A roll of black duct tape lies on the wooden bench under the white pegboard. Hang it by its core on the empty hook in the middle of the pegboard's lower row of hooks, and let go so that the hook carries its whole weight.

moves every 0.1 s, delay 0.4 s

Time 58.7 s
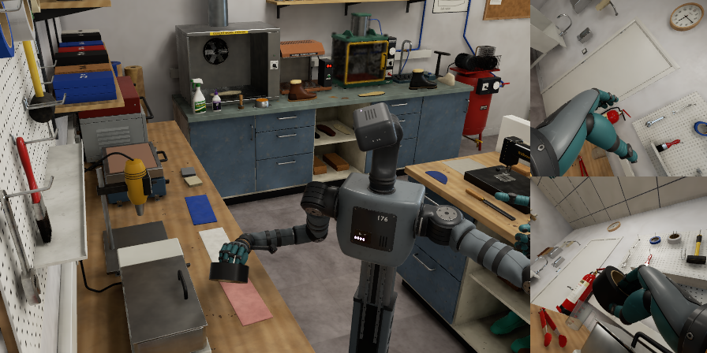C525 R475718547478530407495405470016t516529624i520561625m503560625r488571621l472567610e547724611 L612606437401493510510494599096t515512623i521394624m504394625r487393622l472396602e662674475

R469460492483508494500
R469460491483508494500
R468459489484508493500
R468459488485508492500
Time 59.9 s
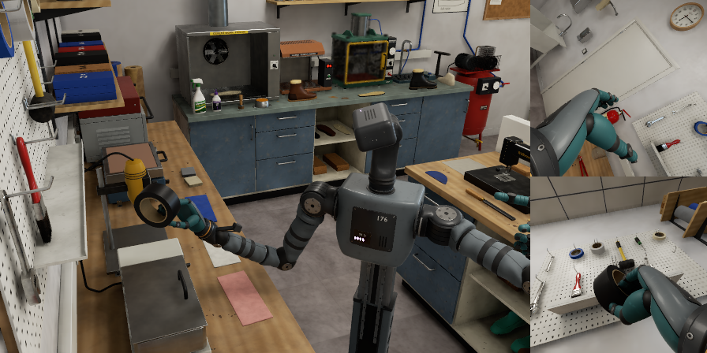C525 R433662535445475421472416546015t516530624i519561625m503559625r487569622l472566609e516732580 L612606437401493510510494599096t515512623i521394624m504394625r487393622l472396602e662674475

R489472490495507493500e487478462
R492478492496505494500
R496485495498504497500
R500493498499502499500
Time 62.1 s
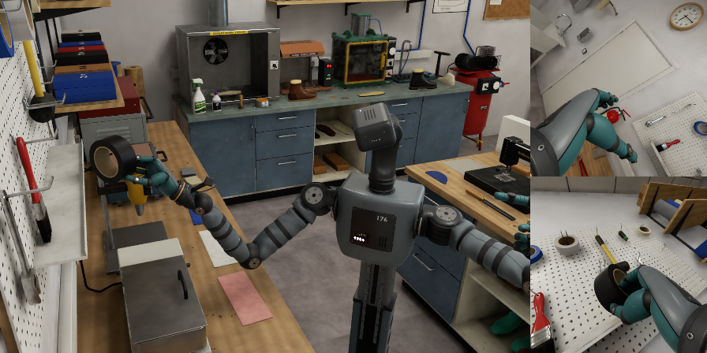C525 R412622524426476437465434566015t514530624i519561625m503559625r487569621l471567609e490709552 L612606437401493510510494599096t515512623i521394624m504394625r487393622l472396602e662674475

R477485495497499502500
R478491495496501502500
R481494496495502502500
R484496498493503502500
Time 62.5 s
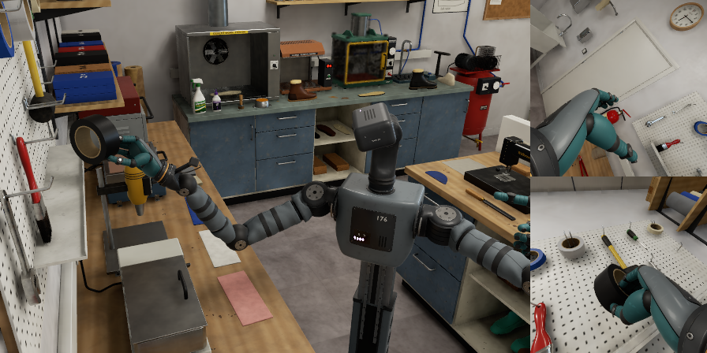C525 R403609522430476433463432563015t514530624i519561625m503559625r487569621l471567609e480694556 L612606437401493510510494599096t515512623i521394624m504394625r487393622l472396602e662674475

R486497500492504503500
R488499502491504504500
R491500504489504504500
R494499508489502503500
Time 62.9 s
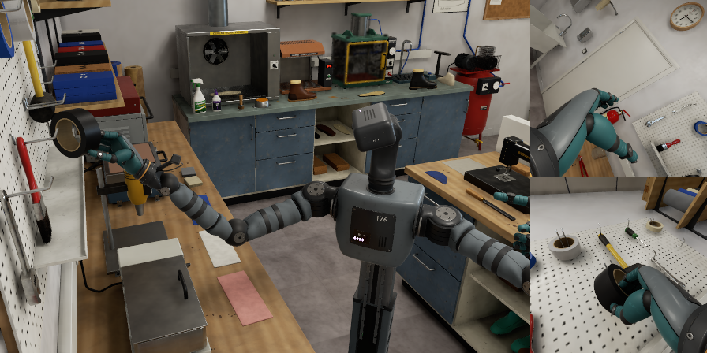C525 R393605520430470436466435568015t514530624i519561625m503559625r487569621l471567609e480684548 L611606437401493510510494599096t515512623i521394624m504394625r487393622l472396602e662674475

R495497514489500501500
R497494518490498500500
R499490519493498501500
R502487515498502502500t500529488i501486495r501496499
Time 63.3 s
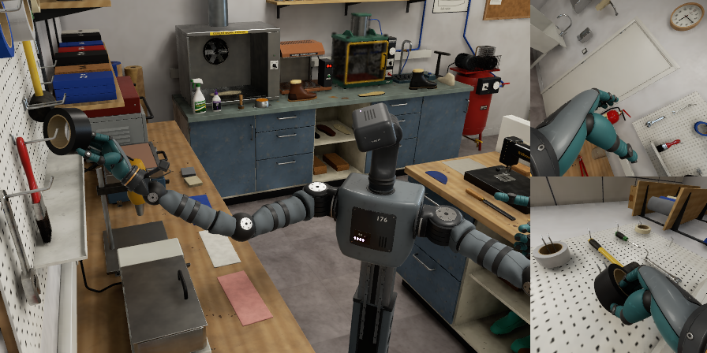C525 R387605521428457445472445579014t513530623i519560625m503559625r487569621l471567609e485671535 L612606437401493510510494599096t515512623i521394624m504394625r487393622l472396602e662674475

R504484511503506503500
R505483508507506504500
R506484509509504505500
R504487508509502506500
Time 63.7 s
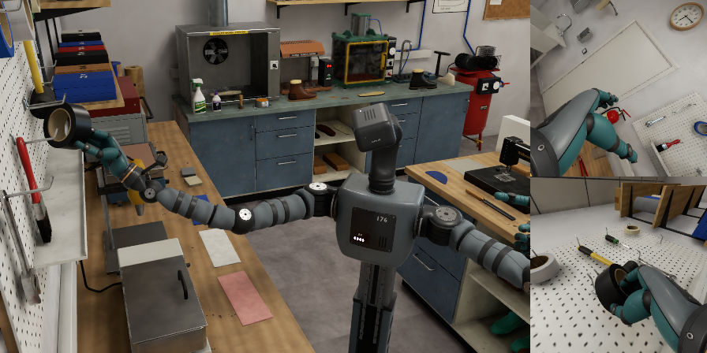C525 R385602527430450449471455584014t513530624i519560625m503558625r487568621l471566609e484666535 L612606437401493510510494599096t515512623i521394624m504394625r487393622l472396602e662674475

R503490508508501505500
R503491507506500504500
R503493505505499503500
hold
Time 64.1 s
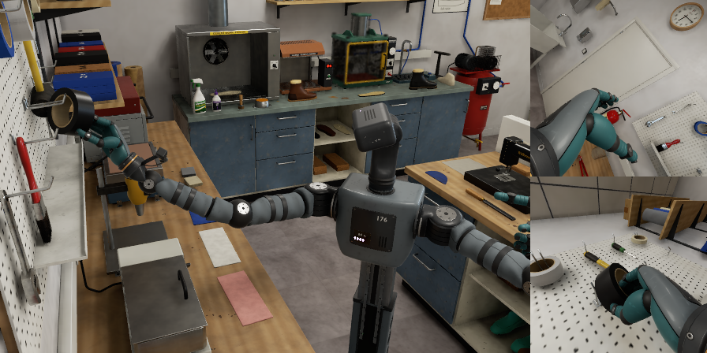C525 R387596530429451449480445581014t514530624i520560625m503558625r488566621l471566609e483663538 L612606437401493510510494599096t515512623i521394624m504394625r487393622l472396602e662674475

hold
R503499501501500500500
R502499501
hold
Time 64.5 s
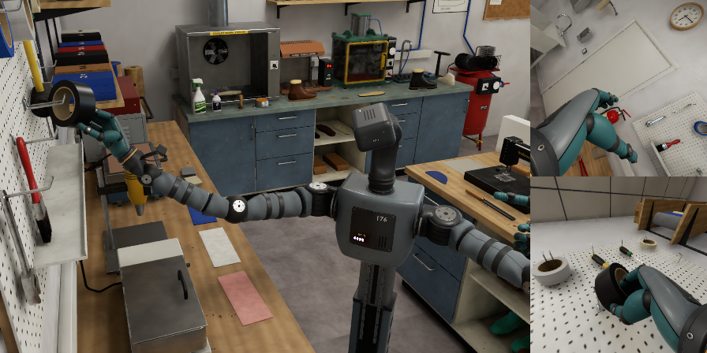C525 R387592532431452445483437576014t514530624i521560625m503558625r488566621l471566609e480663544 L612606437401493510510494599096t515512623i521394624m504394625r487393622l472396602e662674475

hold
hold
Rt501530488i500487495m501492496r499498500
R503499502
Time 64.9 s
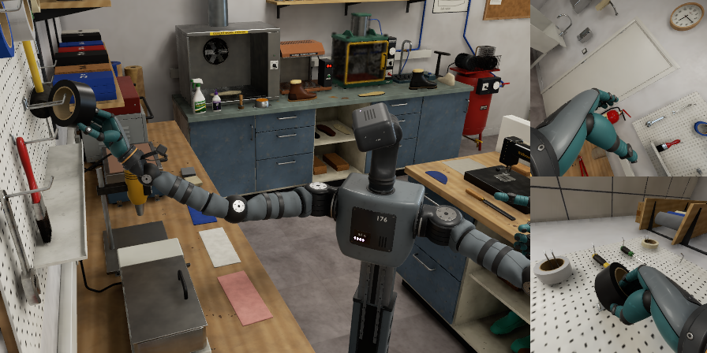C525 R387593531431453444483436575014t513530624i521560625m504558625r488566621l472566609e480663545 L612606437401493510510494599096t515512623i521394624m504394625r487393622l472396602e662674475

R504499502
R504499502
Rt502530488r500497499
hold
hold
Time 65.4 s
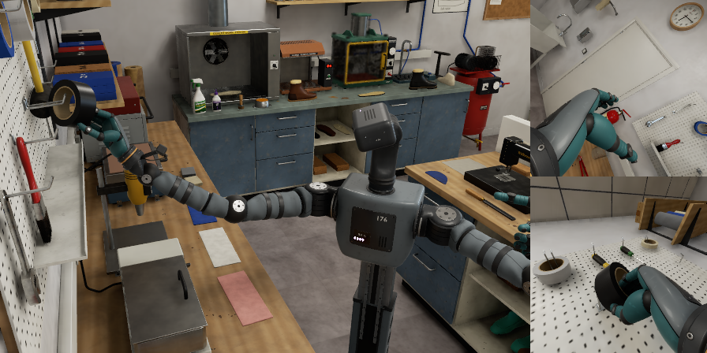C525 R387593532431453445483437575014t513530624i521560625m504558624r487566621l472566609e480663545 L612606437401493510510494599096t515512623i521394624m504394625r487393622l472396602e662674475

hold
hold
R502498499504501501500
R501498497507502501500
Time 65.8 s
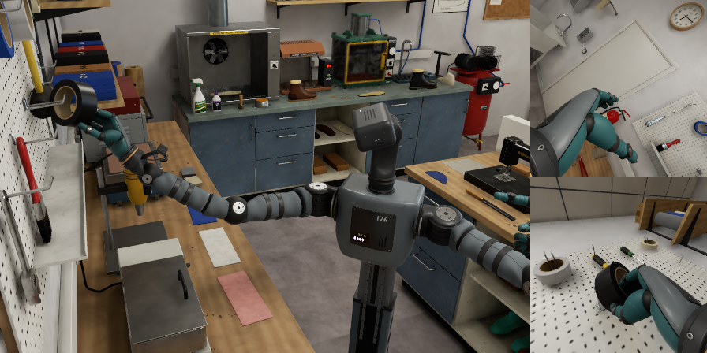C525 R387592532431453445483437575014t514530624i521559625m504558624r487566621l472566609e480664545 L612606437401493510510494599096t515512623i521394624m504394625r487393622l472396602e662674475

R501497495510503502500
R502496494513503502500
R503496494515505502500e499496506
R503496494516507502500
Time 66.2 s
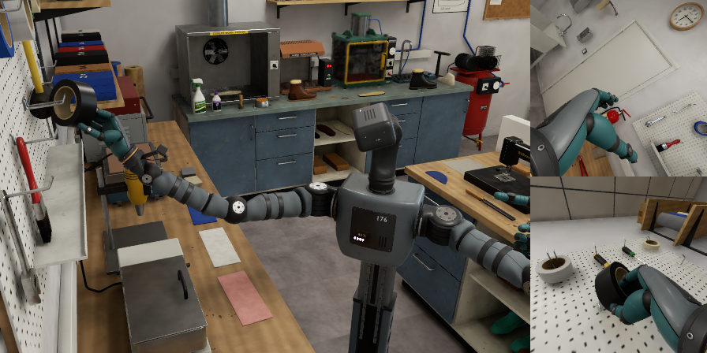C525 R387592531431455444484434573014t514530624i521560624m504558624r487566621l472566609e479664545 L612606437401493510510494599096t515512623i521394624m504394625r487393622l472396602e662674475

R502496494516509502500
R501497495516510501500
R501498496515511501500t503530487m500493497
R501499498514511501500
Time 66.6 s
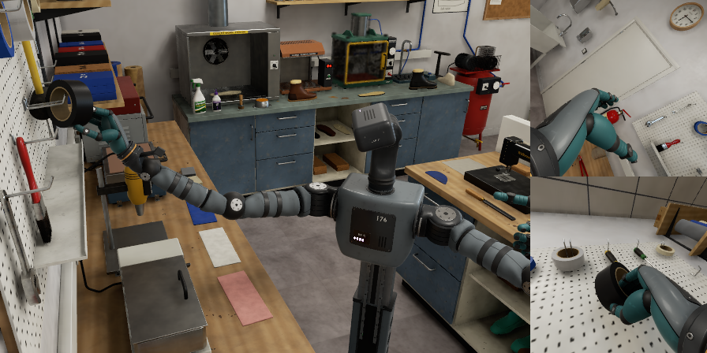C525 R386592528428465440490420559014t514530624i521560625m504558624r487566621l472566609e478662549 L611606437401493510510494599096t515512623i521394624m504394625r487393622l472396602e662674475

R501499498514512500500
R500500499514513500500
R500502499513513499500
R500502499512513499500
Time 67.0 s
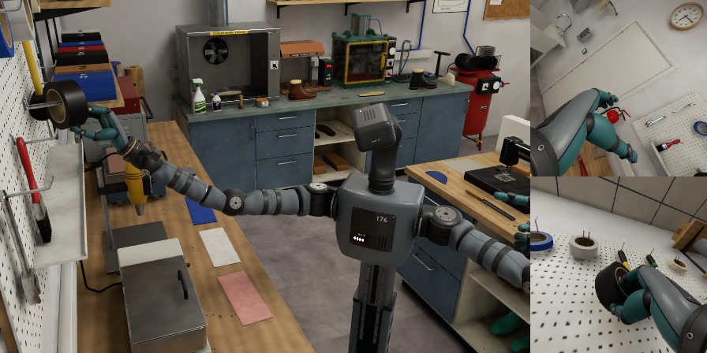C525 R385592525419478445498408540014t514530624i521560625m504558624r487566621l472566609e478661551 L612606437401493510510494599096t515512623i521394624m504394625r487393622l472396602e662674475

R499503499511514499500
R499504499511514498500e497499510
R499506499510513498500e497500510
R497508501508512499500e501500501
